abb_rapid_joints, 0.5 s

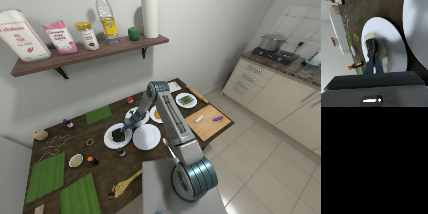R joints -14 68 15 93 67 44 119, 469 394 52, -28 76 -59, 22 -55 -81, 5. Torso joints 591. Base. Camera 1 140 839, 65 -8 -75, -13 -99 0
MoveAbsJ [-14.2,68.0,15.3,92.6,67.2,44.1,119.0], vmax, fine, tool0;
g_MoveTo 5.2;
Set_torso [590.7];
Set_base [0.0,0.0,0.0];

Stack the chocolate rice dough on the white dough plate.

MoveAbsJ [-14.4,67.8,15.1,92.7,67.0,44.0,119.3], vmax, fine, tool0;
g_MoveTo 20.2;
